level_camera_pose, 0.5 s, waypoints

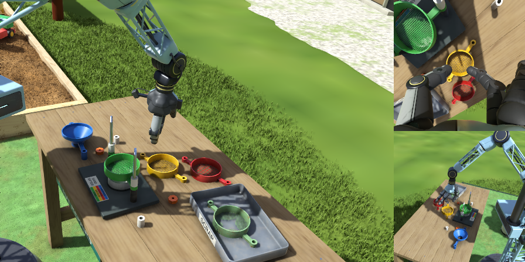R -53 737 1163, -8 100 4, 15 -3 99, 33, tips 0 -29 176, 30 125 157, 0 27 178, -30 125 156. Base. Camera 1652, 6 52 85, 99 -12 0
R487684541492600504515497599033t500500500i500500500m500500500r500500500 B500500500

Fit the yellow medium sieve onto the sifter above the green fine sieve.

R494704542500600500498500600033t500499500i500499500r500501499
